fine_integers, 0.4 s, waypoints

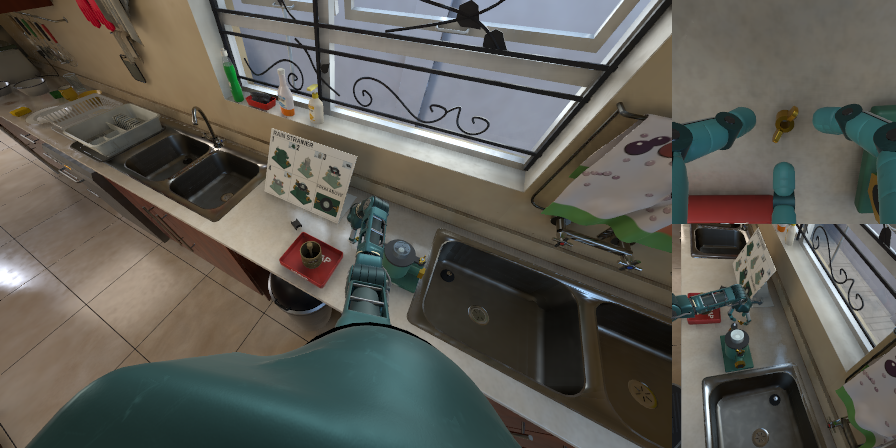R 613 153 41, 0 0 -100, -62 -79 0, 50, tips 0 -33 153, 29 17 152, -29 17 152. Base. Camera 98 30 799, 55 24 -80, 40 -92 0
61278,15300,4099,29683,-10250,66,4984,0,-3309,15278,2902,1675,15201,-2864,1654,15236,0,0,0

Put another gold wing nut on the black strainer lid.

61252,15223,3393,29697,-10281,83,4352,0,-2709,15178,2602,1475,15201,-2464,1454,15236,-11,0,0
